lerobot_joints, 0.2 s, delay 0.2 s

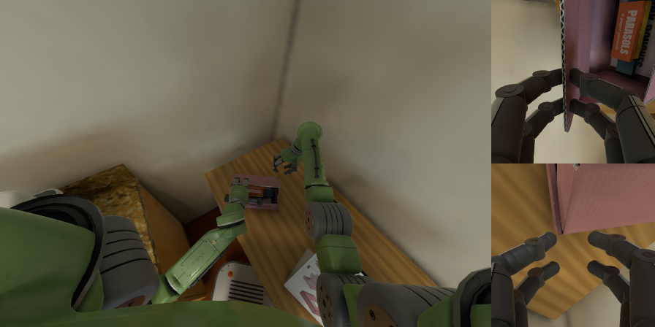R joints -6 8 61 33 58 -124 -41, 582 -88 195, 1 24 -97, -5 97 24, 31, tips 19 -24 146, 18 23 146, -18 24 147, -18 -24 147. L joints -39 -50 46 110 -17 -75 66, 444 82 231, 83 4 -56, -56 -2 -83, 0, tips 19 1 145, 18 -11 145, -18 -11 146, -18 2 143. Torso joints 814. Base. Camera 106 12 852, 59 10 -80, 16 -99 0
{"right_j1.pos": -5.7, "right_j2.pos": 8.0, "right_j3.pos": 61.5, "right_j4.pos": 33.0, "right_j5.pos": 57.5, "right_j6.pos": -124.2, "right_j7.pos": -40.7, "right_grip.pos": 25, "right_thumb_x.pos": 18.6, "right_thumb_y.pos": -24.0, "right_thumb_z.pos": 146.4, "right_index_x.pos": 18.4, "right_index_y.pos": 23.4, "right_index_z.pos": 146.1, "right_middle_x.pos": -18.4, "right_middle_y.pos": 23.9, "right_middle_z.pos": 146.8, "right_ring_x.pos": -18.4, "right_ring_y.pos": -23.9, "right_ring_z.pos": 146.6, "left_j1.pos": -38.9, "left_j2.pos": -50.0, "left_j3.pos": 45.7, "left_j4.pos": 110.3, "left_j5.pos": -16.8, "left_j6.pos": -75.1, "left_j7.pos": 66.0, "left_grip.pos": 0, "left_thumb_x.pos": 18.9, "left_thumb_y.pos": 1.0, "left_thumb_z.pos": 145.0, "left_index_x.pos": 18.4, "left_index_y.pos": -11.5, "left_index_z.pos": 145.3, "left_middle_x.pos": -18.4, "left_middle_y.pos": -10.6, "left_middle_z.pos": 145.6, "left_ring_x.pos": -18.4, "left_ring_y.pos": 1.7, "left_ring_z.pos": 143.5, "t1.pos": 814.2, "forward.pos": 0.0, "left.pos": 0.0, "turn_left.pos": 0.0}

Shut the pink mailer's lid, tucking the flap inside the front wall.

{"right_j1.pos": -11.5, "right_j2.pos": 19.4, "right_j3.pos": 48.3, "right_j4.pos": 27.4, "right_j5.pos": 57.0, "right_j6.pos": -111.8, "right_j7.pos": -43.3, "right_grip.pos": 25, "right_thumb_x.pos": 18.6, "right_thumb_y.pos": -24.5, "right_thumb_z.pos": 147.1, "right_index_x.pos": 18.4, "right_index_y.pos": 22.7, "right_index_z.pos": 146.2, "right_middle_x.pos": -18.4, "right_middle_y.pos": 23.6, "right_middle_z.pos": 146.9, "right_ring_x.pos": -18.4, "right_ring_y.pos": -24.2, "right_ring_z.pos": 146.7, "left_j1.pos": -41.4, "left_j2.pos": -49.9, "left_j3.pos": 42.1, "left_j4.pos": 110.6, "left_j5.pos": -25.6, "left_j6.pos": -69.9, "left_j7.pos": 70.8, "left_grip.pos": 0, "left_thumb_x.pos": 18.8, "left_thumb_y.pos": -20.7, "left_thumb_z.pos": 130.9, "left_index_x.pos": 18.4, "left_index_y.pos": 18.9, "left_index_z.pos": 127.2, "left_middle_x.pos": -18.4, "left_middle_y.pos": 21.7, "left_middle_z.pos": 125.6, "left_ring_x.pos": -18.4, "left_ring_y.pos": -24.4, "left_ring_z.pos": 126.4, "t1.pos": 814.1, "forward.pos": 0.0, "left.pos": 0.1, "turn_left.pos": 0.0}
